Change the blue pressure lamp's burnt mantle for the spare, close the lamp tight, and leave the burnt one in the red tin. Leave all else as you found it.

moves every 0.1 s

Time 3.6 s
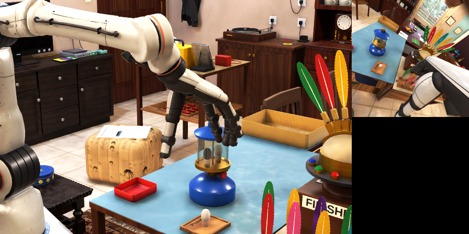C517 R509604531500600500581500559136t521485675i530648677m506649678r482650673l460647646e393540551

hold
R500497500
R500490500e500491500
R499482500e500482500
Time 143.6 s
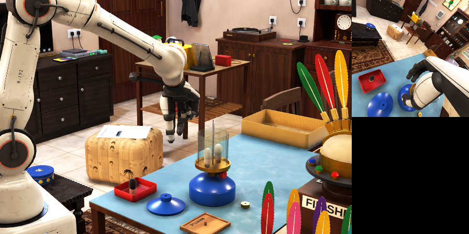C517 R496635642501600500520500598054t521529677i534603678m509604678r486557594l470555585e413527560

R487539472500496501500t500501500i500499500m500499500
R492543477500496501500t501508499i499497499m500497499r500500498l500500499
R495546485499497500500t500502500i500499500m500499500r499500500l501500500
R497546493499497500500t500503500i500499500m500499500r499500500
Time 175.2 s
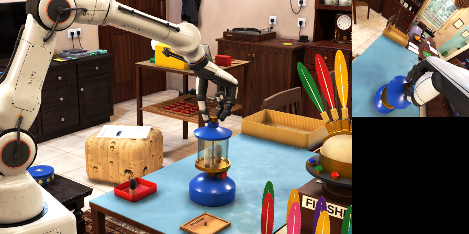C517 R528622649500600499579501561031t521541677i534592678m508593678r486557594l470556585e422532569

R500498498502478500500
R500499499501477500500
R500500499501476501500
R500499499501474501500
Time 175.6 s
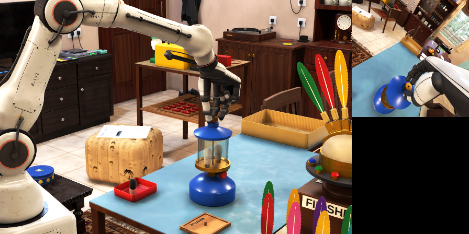C517 R528622649501600499552500586031t521541677i534592678m508593678r486557594l470556585e427533569

R500499499501471501500
R500499499501468501500
R500500499501465501500
R499499499501463502500
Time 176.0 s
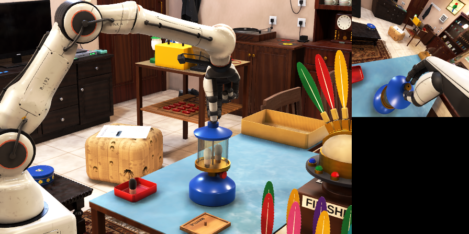C517 R528622649502600500511500599031t521541677i534592678m508593678r486557594l470556585e438539571

R499500499500463502500
R500500499500469502500
R500500499500479502500
R499500499500489501500
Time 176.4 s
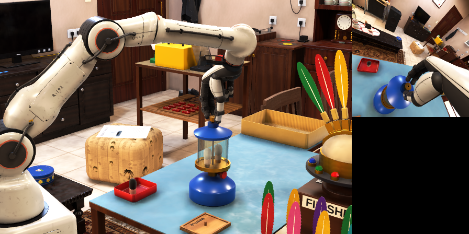C517 R529622649501600500464500593031t521541677i534592678m508593678r486557594l470556585e451550576

hold
R499499499
hold
R499499499500500501500
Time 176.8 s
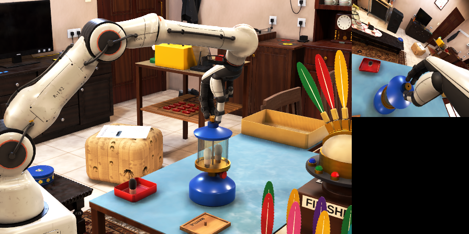C517 R528622649500600500463500593031t521541677i534592678m508593678r486557594l470556585e452552577

hold
Rt500504500i500498500m501497500
Rt500505500i500496500m501495500
R499499499500501500500t500505500m500495500
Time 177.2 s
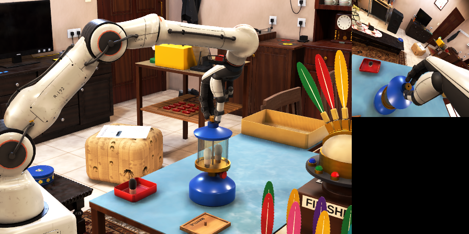C517 R528622649500600500463500593026t521543677i534590678m509590678r486557594l470556585e453552577

Rt501500500i500496501m500495500
R499499500500501500500i500496500m500495500
Ri500495500m500495500
R499499499500502500500i500494500m499500500
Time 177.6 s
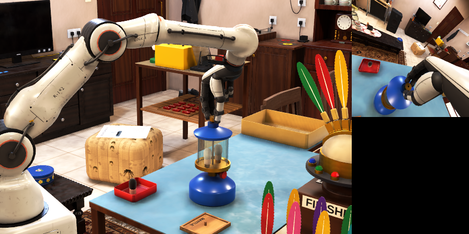C517 R528622650500600500464500593021t521542677i534585678m509584678r486557594l470556585e452552577

R499499498500507500500t500507498i499498499m500498499l500500499
R499500498500513499500t501516496i499496498m500494497r500500497l500500497
R499500499500524499500t502523493i498492496m500490495r500500496l501500496
R499499499500533499500t503523493i498490496m499489495r500500496l501501496
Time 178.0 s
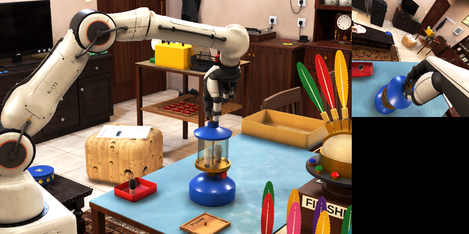C517 R528622649499600499492501600018t521545676i534585678m509584677r486557590l470556581e446546574

R499498499501536499500r500500496l501501496
R499498499501537499500r500500496l501501497
R499498499500534499500i498490497r500501496l500501497
R499498499500530498500r500501496l500501497
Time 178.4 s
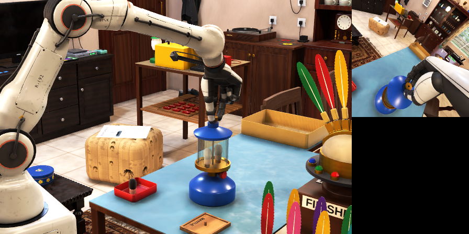C517 R528623649498600500543501590018t521545676i533585678m509584677r486558585l470558577e432536570

R499498499500527498500
R499498499499526499500i498489497r499501496l500501497
R499498499499524499500
R499498500500523498500
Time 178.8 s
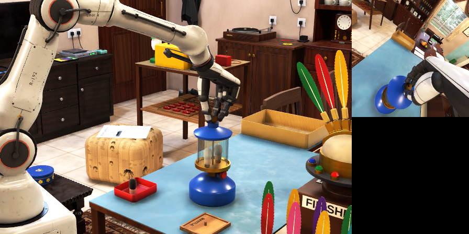C517 R528622649499600501574500567018t521545676i533585678m509584677r486558581l469559574e425532569

R499498499500522499500r500502498l500501498
R499498499499523499500
R499499500499523499500
R499499500499524499500
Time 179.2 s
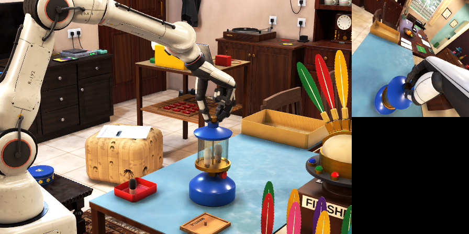C517 R528623649500600501593500538018t521545676i533585678m509584677r486560579l469560572e421531570

R499498500499527500500
R499498500499529500500
R499498500498535499500
R499498499498541499500
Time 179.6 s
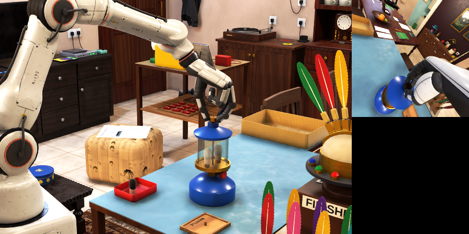C517 R528623649500600501599500489018t521545676i533585678m509584678r486560579l469560572e422533576

R499498500499544500500
R499498500499543500500
R499498499498541500500
R499499499498539501500
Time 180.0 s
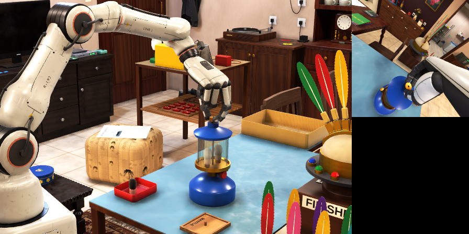C517 R528622649501600501573500432018t521545676i533585678m509584677r486560579l469560572e430542589

R500499499499535501500
R499498499499526501500
R499499499499516501500
R499499499500508501500
